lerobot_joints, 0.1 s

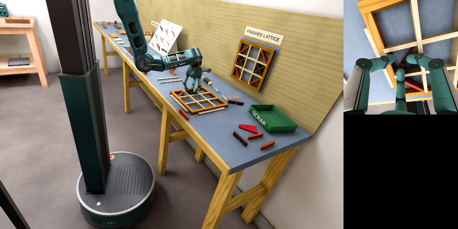R joints -13 10 93 36 -78 124, 459 160 895, 3 6 -100, -36 -93 -7, 29, tips 0 -23 152, 20 12 152, -19 11 151. Torso joints 788. Base. Camera 217 -885 1393, 11 83 -55, 99 -7 10
{"j1.pos": -13.1, "j2.pos": 10.3, "j3.pos": 93.1, "j4.pos": 35.8, "j5.pos": -77.7, "j6.pos": 124.3, "grip.pos": 20, "thumb_x.pos": 0.0, "thumb_y.pos": -23.3, "thumb_z.pos": 152.3, "index_x.pos": 20.2, "index_y.pos": 11.7, "index_z.pos": 151.6, "middle_x.pos": -19.1, "middle_y.pos": 11.0, "middle_z.pos": 151.4, "t1.pos": 787.7, "forward.pos": 0.0, "left.pos": 0.0, "turn_left.pos": 0.0}

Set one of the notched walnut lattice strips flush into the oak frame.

{"j1.pos": -13.1, "j2.pos": 10.2, "j3.pos": 91.5, "j4.pos": 35.9, "j5.pos": -76.7, "j6.pos": 123.6, "grip.pos": 21, "thumb_x.pos": 0.0, "thumb_y.pos": -23.2, "thumb_z.pos": 152.3, "index_x.pos": 20.9, "index_y.pos": 11.5, "index_z.pos": 152.4, "middle_x.pos": -19.8, "middle_y.pos": 12.0, "middle_z.pos": 152.8, "t1.pos": 786.9, "forward.pos": 0.0, "left.pos": 0.0, "turn_left.pos": 0.0}
